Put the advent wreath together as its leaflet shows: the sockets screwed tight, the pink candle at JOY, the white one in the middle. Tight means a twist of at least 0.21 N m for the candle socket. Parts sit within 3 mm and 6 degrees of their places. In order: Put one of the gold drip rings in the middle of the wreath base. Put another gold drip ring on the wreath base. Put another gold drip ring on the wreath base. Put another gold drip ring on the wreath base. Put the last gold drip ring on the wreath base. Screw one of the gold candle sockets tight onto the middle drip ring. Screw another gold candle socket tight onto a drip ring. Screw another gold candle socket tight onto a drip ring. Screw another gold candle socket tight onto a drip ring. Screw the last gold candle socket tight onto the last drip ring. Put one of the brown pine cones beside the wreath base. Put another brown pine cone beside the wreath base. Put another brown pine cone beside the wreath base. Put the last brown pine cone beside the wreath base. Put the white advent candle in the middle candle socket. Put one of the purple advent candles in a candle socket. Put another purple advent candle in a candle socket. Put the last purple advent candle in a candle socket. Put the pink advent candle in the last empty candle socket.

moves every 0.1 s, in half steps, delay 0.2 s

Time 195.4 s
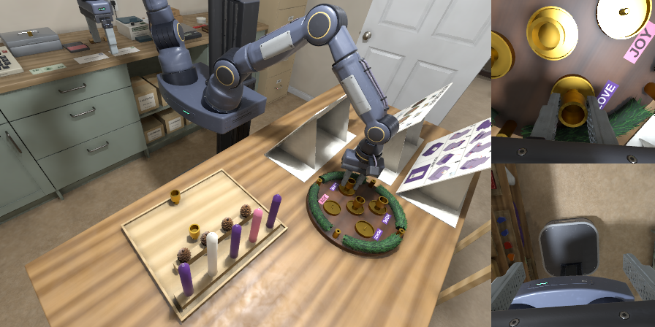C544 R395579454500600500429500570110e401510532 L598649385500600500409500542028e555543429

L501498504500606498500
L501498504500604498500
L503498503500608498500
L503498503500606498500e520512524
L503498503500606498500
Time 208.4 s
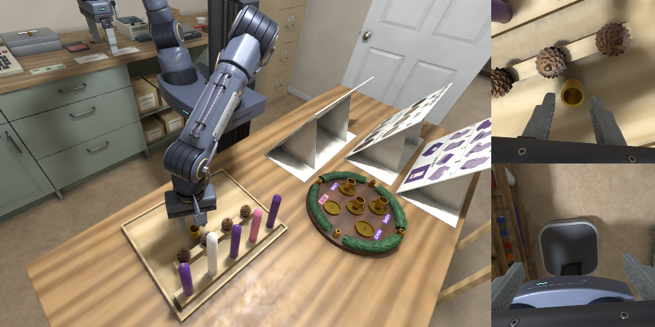C544 R395579454500600500429500570110e401510532 L477646338500600500404500471039e507543396

L500522502
hold
hold
hold
L499498502500500500461
hold
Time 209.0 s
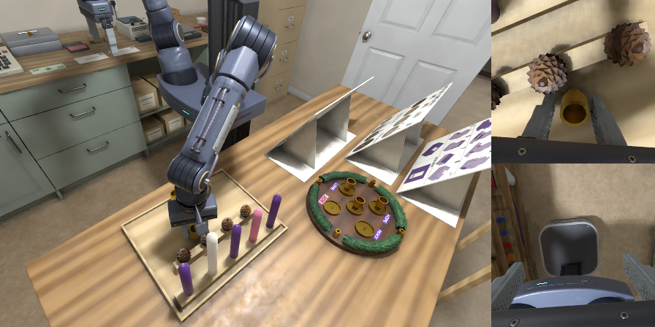C544 R395579454500600500429500570110e401510532 L478653337500600500404500471039e506547393

hold
hold
hold
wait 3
L500486502
L501468504500498500500
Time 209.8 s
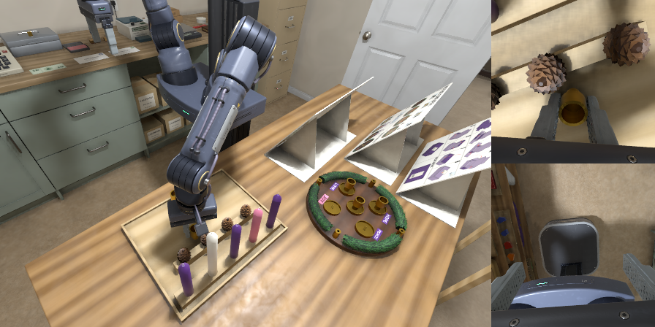C544 R395579454500600500429500570110e401510532 L477653337500600500404500471028e506547393

L511438512500492500500
L524418523500480500500e522450540
L550430540500460500500
L571460557500444500500
L583482567500436500500
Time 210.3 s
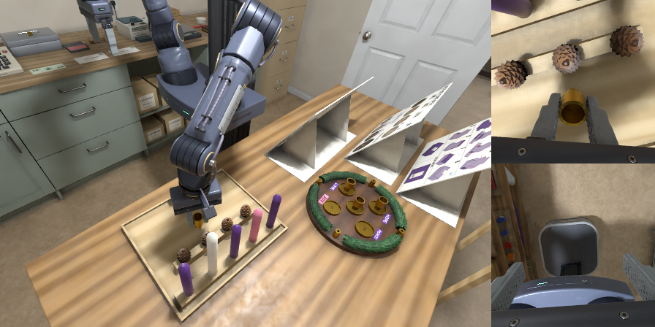C544 R395579454500600500429500570110e401510532 L481640340500600499408500461028e508540399

L586492568500432500500
L588496570502428500500
L589494566502428500500
L595494554500428500500
L600494540500428500500
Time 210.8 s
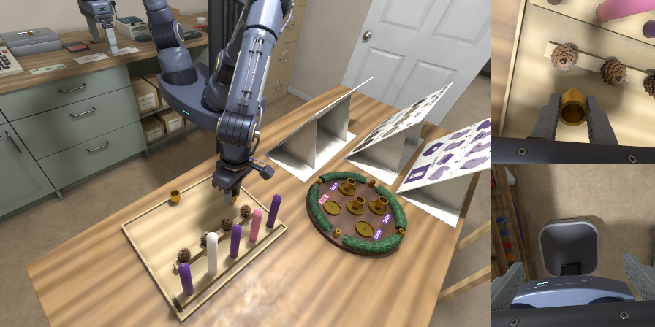C544 R395579454500600500429500570110e401510532 L503637358500600500448500414028e515527414

L606494523500426500500
L606494506500426500500
L609494491500428500500e523514493
L609494481500430500500
L610494477500430500500
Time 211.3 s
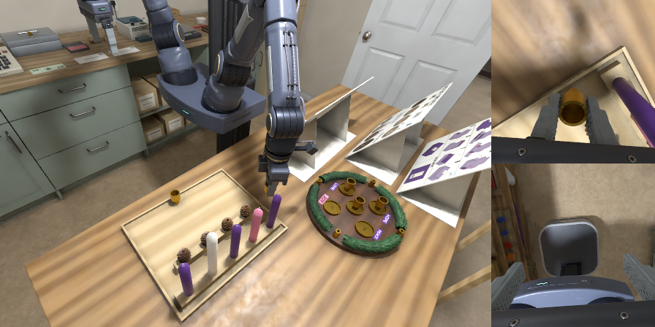C544 R395579454500600500429500570110e401510532 L530636364500600500513500401028e519523421

L603494476500432500500
L605494476500432498500
L603494476500432498500
L603494476498432499500
L605494476498432500500
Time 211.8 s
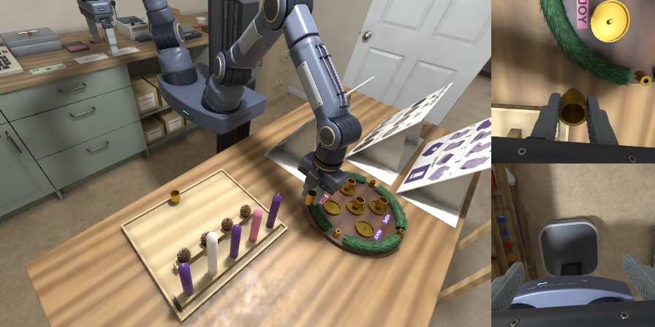C544 R395579454500600500429500570110e401510532 L559635357500600500571500429028e525531414

L605494476500432500500
L603496476500434498500
L603496476500434498500
L598496479498438499500
L573510485498454499500
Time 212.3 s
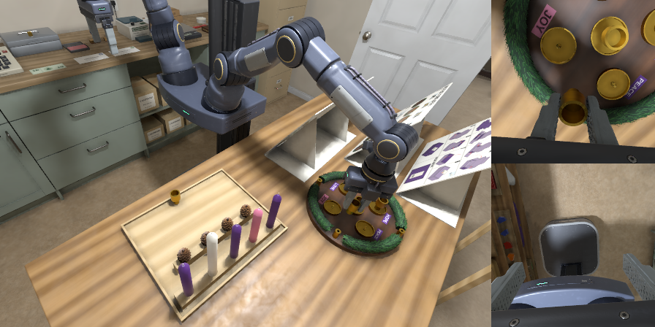C544 R395579454500600500429500570110e401510532 L587634350500600501599500485028e535547404

L545524492498472499500
L519522495500486500500
hold
hold
hold
